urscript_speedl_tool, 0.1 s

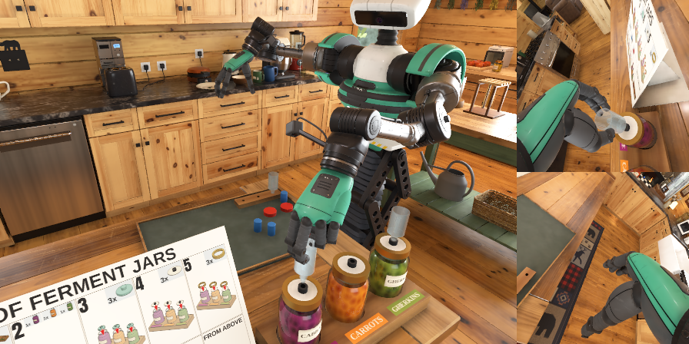R -70 276 1127, 0 100 1, -89 0 -46, 96, tips 15 -12 123, 21 106 124, 4 106 125, -13 107 122, -28 104 102. L 86 370 443, -1 100 0, 57 0 82, 28, tips 15 -24 124, 24 -67 125, 7 -67 125, -10 -43 56, -22 -42 51. Base. Camera 1547, 0 46 89, 100 -1 0

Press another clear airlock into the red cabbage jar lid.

speedl(in_tool([0.000, 0.000, 0.000, 0.00, 0.00, 0.00]), a=5) # right
rq_move(0) # right
set_thumb([0.000, 0.000, 0.000]) # right
set_index([0.000, 0.000, 0.000]) # right
set_middle([0.000, 0.000, 0.000]) # right
set_ring([0.000, 0.000, 0.000]) # right
set_little([0.000, 0.000, 0.000]) # right
speedl(in_tool([-0.001, 0.000, 0.039, 0.00, 0.00, 0.00]), a=5) # left
rq_move(221) # left
set_thumb([0.000, 0.000, 0.000]) # left
set_index([0.000, 0.000, 0.000]) # left
set_middle([0.000, 0.000, 0.000]) # left
set_ring([0.000, 0.000, 0.000]) # left
set_little([0.000, 0.000, 0.000]) # left
set_base([0.000, 0.000, 0.00])
